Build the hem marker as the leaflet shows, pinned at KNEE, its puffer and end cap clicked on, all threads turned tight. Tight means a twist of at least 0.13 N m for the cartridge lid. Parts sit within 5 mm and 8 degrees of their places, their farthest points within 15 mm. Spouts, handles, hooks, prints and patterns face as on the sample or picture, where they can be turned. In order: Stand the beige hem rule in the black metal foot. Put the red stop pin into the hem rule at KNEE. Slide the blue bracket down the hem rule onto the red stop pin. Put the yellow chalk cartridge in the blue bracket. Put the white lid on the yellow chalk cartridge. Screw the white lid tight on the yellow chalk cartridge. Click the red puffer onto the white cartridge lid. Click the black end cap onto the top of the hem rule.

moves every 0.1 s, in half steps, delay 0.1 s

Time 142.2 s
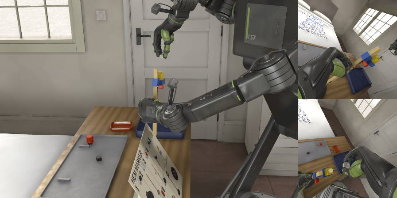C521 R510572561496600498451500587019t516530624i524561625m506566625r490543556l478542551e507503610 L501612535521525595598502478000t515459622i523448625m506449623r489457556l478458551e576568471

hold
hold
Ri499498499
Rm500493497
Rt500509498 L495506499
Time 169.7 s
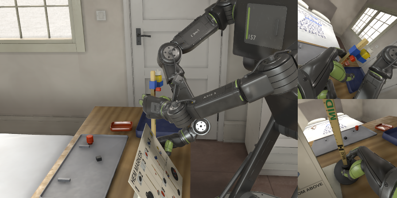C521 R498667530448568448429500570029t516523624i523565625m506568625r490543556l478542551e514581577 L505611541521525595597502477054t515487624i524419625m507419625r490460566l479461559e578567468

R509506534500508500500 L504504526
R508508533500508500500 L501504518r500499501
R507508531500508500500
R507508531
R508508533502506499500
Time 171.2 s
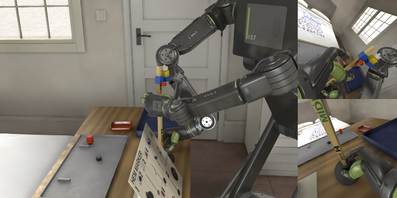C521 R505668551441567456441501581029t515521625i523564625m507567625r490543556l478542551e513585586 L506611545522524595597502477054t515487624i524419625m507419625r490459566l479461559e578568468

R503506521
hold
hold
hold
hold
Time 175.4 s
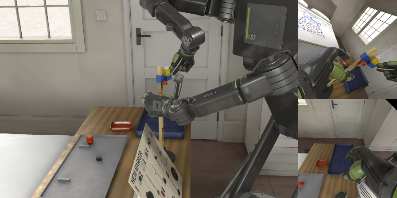C521 R519597589449585514541509591049t515515625i524578625m507578625r490541566l479539560e499526615 L506611545522524595597501477054t515487624i524419625m507419625r490459566l479461559e579568468

R451414469483488475500e529436545
R454422467485486474500e527442526
R462436464488482477500e519452505
R476458463495478480500e513458478
R490480460500474481500e506462459
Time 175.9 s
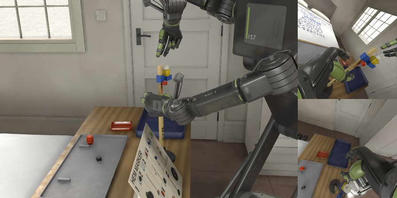C521 R509575580470595496533514593049t515515625i524578625m507578625r490541566l479539560e505512628 L506611545521524595597502478054t515487624i524419625m507419625r490459566l479461559e579568468

R499494456505470481500e500472446
R505504457508468481500e498480438
R508510458507468484500e503474435
R509512460507468484500e505472434
R507514465506474487500
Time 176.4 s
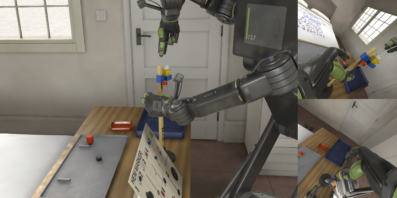C521 R511573569488599494508507599049t515515625i524578625m507578625r490541566l479539560e506506616 L506611545522524595597501477054t515487624i524419625m507419625r490459566l479461559e579568468

R505518474506480490500
R500516484503486493500
R498514492500492496500
R496510498
R497506499
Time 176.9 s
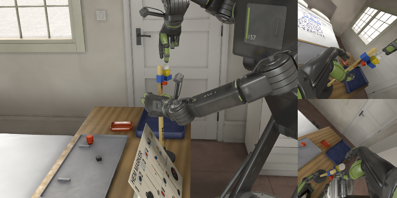C521 R513576562498600497491503600049t515515625i524578625m507578625r490541566l479539560e505507608 L506611545521524595597501478054t515487624i524419625m507419625r490459566l479461559e579568468

hold
hold
hold
R496504500500496500500t500505500i500495500m500495500 L497504499498496501500
R496504500500490500500 L498504501495492503500
R496502500500482500500t500502500i500499500m500499500 L502502503492486502500
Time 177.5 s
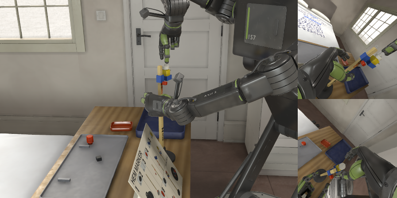C521 R513577562498600497490503599046t515516625i524577626m507577625r490541566l479539560e505507608 L506611545520525595598502479054t515487624i524419625m507419625r490459566l479461559e579568468

R497502499501474502500t500509498i500496499m500496499r500500499l500500499 L503500505489480504500
R497502499501468502500t500501500i500499500m500499500r500499500l501500500e511478487 L506506506487474505500
R496502500502464499500t500506499i500496499m500496499r500500499l500500499e520464486 L510514506486470504500
R496502500500462500500t500497500i500501500m500501500r500500501l500500501 L512524504487468501500
R497502502501462502500t500498500 L509536504486468499500
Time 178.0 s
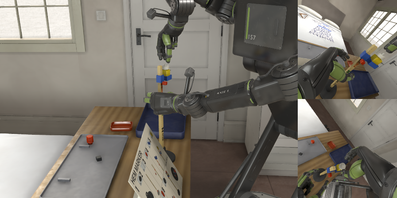C521 R513577562498600497466502594035t515522624i524572625m507572625r490540565l479539559e506504608 L508612546500535594600505498054t515487624i524419625m507419625r490459566l479461559e587570461

R497502502501462502500 L508550502488466496500
R496502500501464502500 L508560502490466494500
R496506500500468500500e508486493 L510568501490466494500
R497510499500474500500 L510572501490466494500
R497514499500482500500 L509578504489466493500
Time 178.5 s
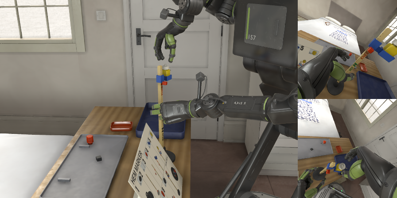C521 R513577563498600497436501577037t515521624i524573625m507573625r490540566l478539560e507503611 L510625546473545585596504529054t515487624i524419625m507419625r490459566l479461559e600590464

R496516500500488500500 L510586508487468489500
R495514499 L503592510485474490500e544560558
R495512499 L499600510485482490500
L492596510490492492500
L489590509493498492500
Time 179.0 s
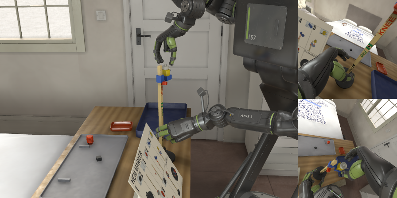C521 R513580562498600497429500571037t515521624i524573625m507573625r490540566l478539560e506504611 L512648547457558569585502552054t515487624i524419625m507419625r490459566l479461559e610608480

L487576505495504496500
L488558503498506497500
L491538501
L494522501
L497512502
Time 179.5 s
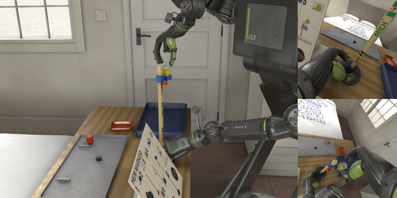C521 R513580562498600497429500571037t515521624i524573625m507573625r490540566l478539560e506504611 L510665548461562568586500550054t515487624i524419625m507419625r490459566l479461559e609611490

L497506499500500500500
Le511498487
hold
R496504500
hold
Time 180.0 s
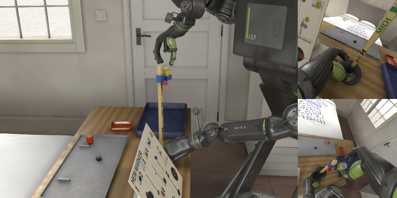C521 R513580562498600497429500571037t515521624i524573625m507573625r490540566l478539560e506504611 L510666548460562568587500550054t515487624i524419625m507419625r490459566l479461559e608611490

hold
L498502504
hold
hold
L498504501
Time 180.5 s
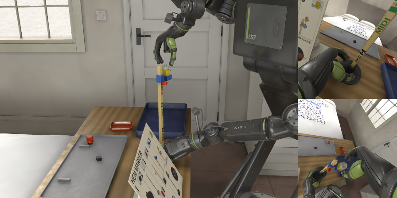C521 R513580562498600497429500571037t515521624i524573625m507573625r490540566l478539560e506504611 L510666549461562568587500550054t515487624i524419625m507419625r490459566l479461559e608611490

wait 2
L495508503t500497500i500502500m500501500
L491512508t501486498i499507500m500506499r500500498l500500499
L488516514t500496500i500502500m500501500r500501500l500501500
L486520515t501485498i499508500m500508499r500500499l500500499
L488518514t499504501i500501501m500501501r500500501l500500501
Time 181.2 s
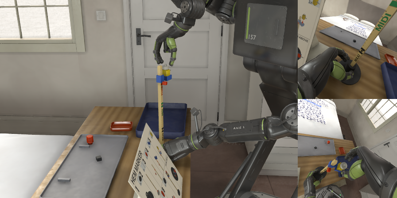C521 R513580562498600497429500571037t515521624i524573625m507573625r490540566l478539560e506504611 L509668550461562568587500550041t516479624i523423625m507423624r490460565l479461559e608612493

L491516508
L493510504t499507501i501498500
Lt500503500
hold
Lt500494500i500505500m500505500
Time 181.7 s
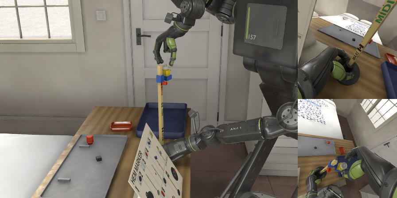C521 R513580562498600497429500571037t515521624i524573625m507573625r490540566l478539560e506504611 L508670552461562568587500550045t515483625i524424625m507424625r490460566l478461560e607612497

hold
Lt500495500i500505500m500505500
Lt500499500i500505500m500505500
Li500505500m500501500
Li500505500
Lt501492498i499503499m500504498
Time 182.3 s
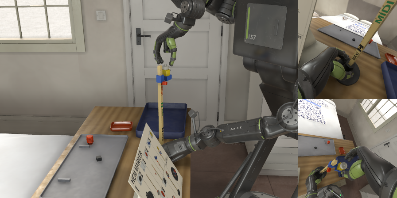C521 R513580562498600497429500571037t515521624i524573625m507573625r490540566l478539560e506504611 L508670552461562568587500550034t515479625i524432626m507429626r490460566l478461560e607612497

Lt502479494i498508497m499511496r500500497l501500498
Lt503468489i498514495m499516494
Lt503466488i498517495m499517494r500500497l501500497
Lr500500497
Lr500500497l501500497
Lr500500497
Lr500500497l500500498
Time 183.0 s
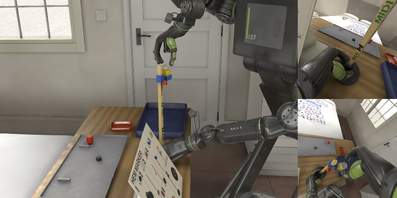C521 R513580562498600497429500571037t515521624i524573625m507573625r490540566l478539560e506504611 L508670552461562568587500550030t515476624i524433625m506431625r490460562l479461556e607612497

Lr500499497l500500498
L497506499
L496508500r500499498l500499498
hold
L497508499
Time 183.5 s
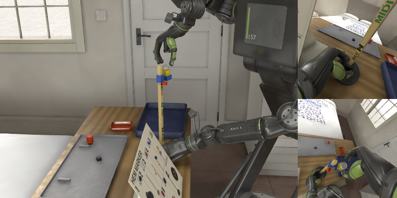C521 R513580562497600497429500571037t515521624i524573625m507573625r490540566l478539560e506504611 L508670552461562568587500550030t515476624i524433625m506431625r490459557l479460552e607613498

Lr500499499l500499499
hold
R496504500i500501500
R496510500500492500500t500505500i500499500m500498500r500500499l501500499 Lr499498499l500499500
R496518500500486500500t500504500i500496500m500496500r500499500
R496520500500490500500t500504500m500496500r500499500
R494516501t500503500i500496500m500496500r500500501
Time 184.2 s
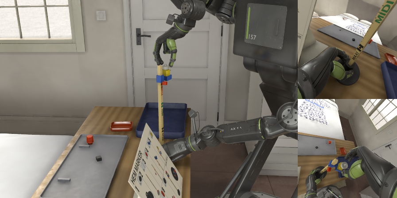C521 R513582562497600497426500567033t515524624i524572625m507571625r490540566l479539559e506505611 L508670552461562568587500550030t515476624i524433625m506431625r490457556l478458551e607613498

Rt500503500i500496500m500496500r500501500
R496504500499500498500t500503500i500496500m500496500
Rt500504500i500496500m500496500
Rt500499500i500496500m500496500
Ri500496500m500501500
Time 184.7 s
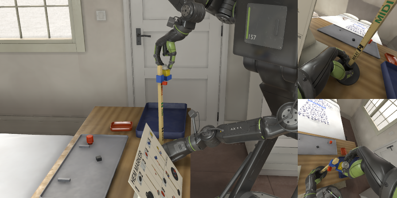C521 R513583563498600497425500566023t515527624i524565625m507566625r490540566l479539559e505506611 L508670552461562568587500550030t515476624i524433625m506431625r490457556l478458551e607613498

Rt500505499i499500500m500499500
Rt501514497i499498499m500496498r500500497l500501498
Rt501515497i499497499m499495498l500500497
Rt501511497i500495498m499494498r500500497
Rt501511497i499494498r500500497l501500498
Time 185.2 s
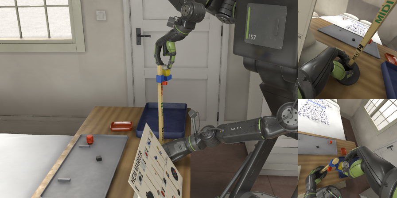C521 R513583562498600497425501566021t515529624i523565625m506565625r490540564l479539557e505506611 L508670552461562568587500550030t515476624i524433625m506431625r490457556l478458551e607613498

Rr500500497l501501498
Rm500494498r500500497l501501498
R493504500499524498500r500500497l500500498
R493504500499568498500
R493504500498600497500t500512497r499501497l500500498e502496452 Lt502467488
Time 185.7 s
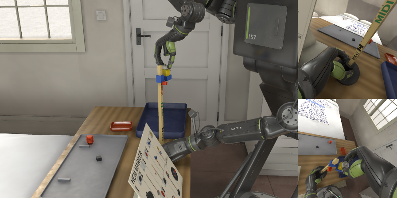C521 R513583563498600496429501571020t515529624i523565625m506564625r491540560l479540554e505506611 L508670552461562568587500550030t515476624i524433625m506431625r490457556l478458551e607613498

R493504500498610497500t501514496i499493498m500493497l500501498
R494504501498610497500t501515495i499492498m500492497
R494504501498612497500t502516495r500501499l500501499e498504497
R492506502497612495500l500501499
R495506503497610495500r500502499
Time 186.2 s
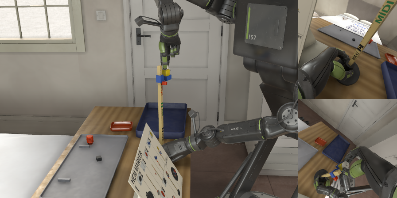C521 R512583562497600497520504598020t514529624i523564625m506564625r490541557l479541551e503509606 L508670552461562568587500550030t515476624i524433625m506431625r490457556l478458551e607613497

R495506503498610497500
R494506501498612497500
R494506501496612498500e500532582
R495506503496610498500
R495506503496610498500e517536602
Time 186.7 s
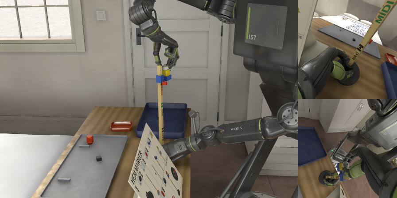C521 R512583562498600498594503533020t514529624i523564625m506564625r490543556l478542551e502516620 L508670552460562568587500550030t515476624i524433625m506431625r490457556l478458551e607613497

R494504501496612498500
R494506501495612499500e540534609
R494506501496612500500
R494504501497586499500
R494502501497540499500
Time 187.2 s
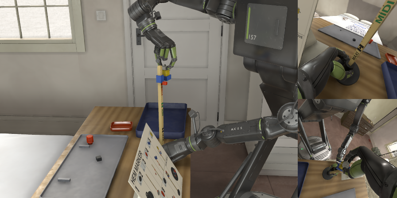C521 R512583562498600498576500435019t514530624i523564625m506565625r490543556l478542551e510526647 L508670552460562568586500550030t515476624i524433625m506431625r490457556l478458551e607613497

R496504500498510501500
Lt501467488i498516494m500515495
hold
R494504501t504516496
R494504501498494501500t502508498i500496499m500496498
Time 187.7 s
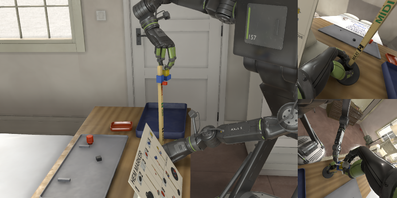C521 R512583562498600497563499423019t514530624i523564625m506565625r490543556l478542551e512527651 L508670551460562568586500550030t515477624i524433625m506431625r490457556l478458551e607613497

R496506500499482503500t499500500i500499500m500499500
R498506501501480502500t499498500i500502500m500502500
Rt499496500i500504500m500504500
Rt500494500i500506500m500506500r500499502l500499501
Ri500505500m500505500r500497503l500498505
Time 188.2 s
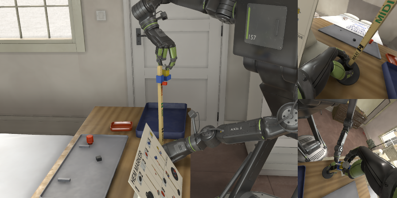C521 R512584562497600497571500430025t514527624i524566625m506567625r490543556l478542551e511527649 L508670551460562568586500551030t515476624i524433625m507431625r490457556l478458551e607613497

Rt501497500r500499505l500499504
R495502499500476500500t501501500i500499500m500498500r500499504
R495502499501434502500l501500502
R495504499504404502500r500500502
R495504496504392502500r500500502l500500502
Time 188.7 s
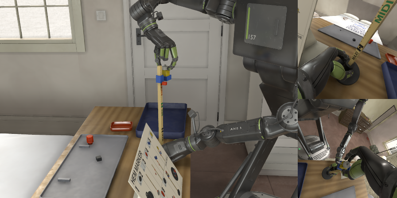C521 R512584562497600496585500447031t515523624i524570625m506570625r490541561l478540555e508526644 L508670552460562568586500550030t515476624i524433625m507430625r490457556l478458551e606613497

R496502498504392502500r500500502l500500502
R496502500502392503500r500500502
R496502500502394503500r500500502l500500502e486478418
R496502498504392502500r500500502
R496502498504392502500
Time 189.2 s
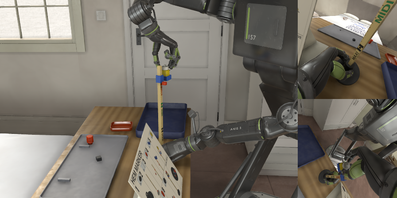C521 R512584562497600496590504543030t515524624i524569625m506569625r490541565l478540558e500522621 L508670552461562568586500550030t515476624i524433625m507430625r490457556l478458551e607613497

R496502498504394502500l501499501e502472441
R497502499502394503500e510454447
R497502499502392503500e519438454
R497502499503392501500
R497500499503392501500e515466482
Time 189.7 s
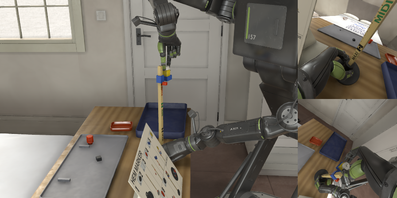C521 R512584562498600496522504597030t515524624i524569625m506569625r490541566l479539560e501514608 L508670552461562568587500550030t515476624i524433625m507430625r490457556l478458551e607612498

R497502499502392503500e520454490
R497502499502394503500
R499500498501420502500t500504500i500496500m501496500e512476509
R497502499500464500500
R495504499500518500500t500504500i500496500m500495500
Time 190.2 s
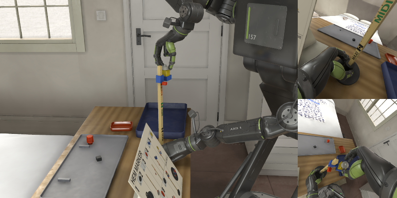C521 R513583562499600497428501569028t515525624i524568625m506568625r490541566l479539560e504508611 L508670552461562568586500550030t515476624i524433625m507430625r490457556l478458551e606612498

R493504500499570498500t500504500i500496500m500495500
R495504499498600497500t500499500i500496500m499500500e499498456
R496504500497610495500t501501500i499500500m500499500
R495506503497610495500t502508498i499498499m500497498r500500499l500500499e499504487
R495506503498610497500t502516496i499496498m500493497r500500497l500500497
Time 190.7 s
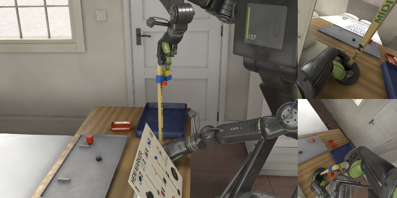C521 R513583562498600496480503598023t514526625i524563625m506565626r490541566l479539560e503509606 L508670552461562568587500550030t515476624i524433625m507430625r490457556l478458551e606612498

R494504501498610497500t502518495i499493498m500492497l501500497
R495504503497610495500r500500497e499504529
R495504503497610495500m499492497r500500497l501501497
R497504502498610497500i499493498e500518563
R497506502498610497500r500500497l500500498
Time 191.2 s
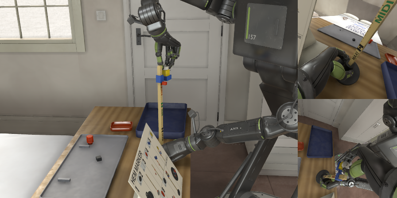C521 R512584562498600496574504567020t514529624i523564625m506564625r490540562l479539556e502513613 L508670552461562568587500550030t515476624i524433625m507430625r490457556l478458551e606612498

R495504503496610498500r500500497l500500498e509534593
R495504503496610498500
R497504502496610498500
R497504499496610498500i499492498r500501498l500501498e538530603
R496504500496610498500
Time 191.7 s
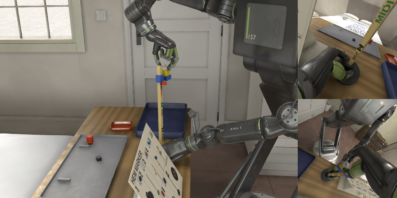C521 R512584562498600497596501472019t514529624i523564625m505564625r490540558l479540553e505521636 L508670552461562568587500550030t515476624i524433625m507430625r490457556l478458551e607612497

R496502500496586498500e539534577
R496500500496542500500r499501499l500501499
hold
hold
hold
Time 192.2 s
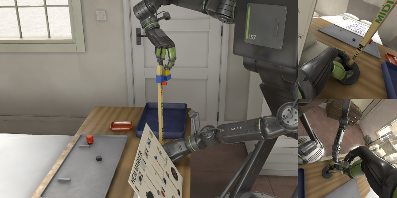C521 R512584562498600496563499423019t514529624i524564625m505564625r490542556l478541551e512528652 L508670552461562568586500550030t515476624i524433625m507430625r490457556l478458551e607612497

hold
R496504500502498499500t501508498i499496499m500496499r500501500
R496504500503490501500t499500500i500499500m500499500r501500500
R496504500504452502500t500498500i500502500m500502500r500499500
R496504500504412502500t500497500i500504500m500504500r500499500
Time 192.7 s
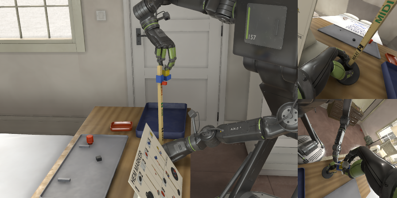C521 R512584562497600497566499425021t514528624i524564625m505564625r490542556l478542551e512528651 L508670552461562568586500550030t515476624i524433625m507430625r490457556l478458551e607612497

R495504499505392501500r499500500
R495504499504388502500
R496502498504390502500
R497502499504390502500i500501500r500500501l500499501e480476412
R497502499504388502500t501499500m500501500r501498503l500499503
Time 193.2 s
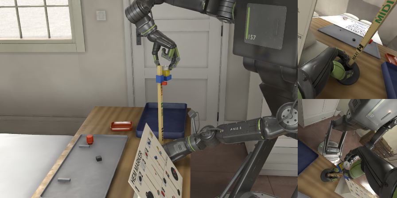C521 R512584562497600497600503508028t514526624i524568625m505568625r490542556l478542551e502525629 L508670552461562568587500550030t515476624i524433625m507430625r490457556l478458551e607613497

R495502499502390503500m501501500r500499506
R496502498501390502500r500499504l501499506e497480437
R497502499504390502500r500500503l500500504e506460440
R497502499502390503500r500500502l500500503e515442447
R497502499502390503500r500500502l500500502e518444459
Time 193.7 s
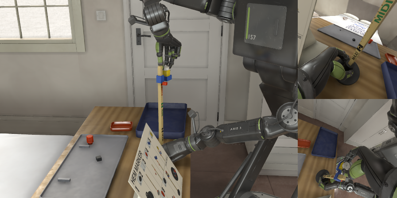C521 R512584562497600496544505590029t515525624i524569625m506569625r490540562l478540557e500520611 L508670552461562568587500550030t515476624i524433625m507430625r490457556l478458551e607613497

R496500498504390502500r500500502e519446470
R497502499504390502500r500500502e520450483
R497502499504390502500r500500502
R499502498501398502500t500504500i500495500m500495500l501499501
R497502499500438500500
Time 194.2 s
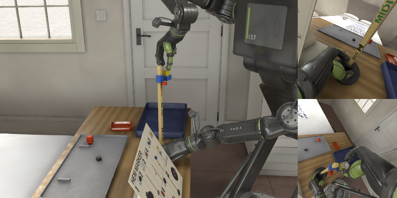C521 R513584562498600497446502584029t515525624i524569625m506569625r490540565l478540559e504509608 L508670552461562568587500550030t515476624i524433625m507430625r490457556l478458551e606613498

R496502500500488500500t500504500i500495500m500495500
R495504499499544498500t500499500m500495500e506486459
R495504499498588497500t500503499m500498499
R495504499498608497500t501511497i499496498m500496498r500501498l500500498
R494504501500612496500t503519495i499493498m499494497r500500497e497504476
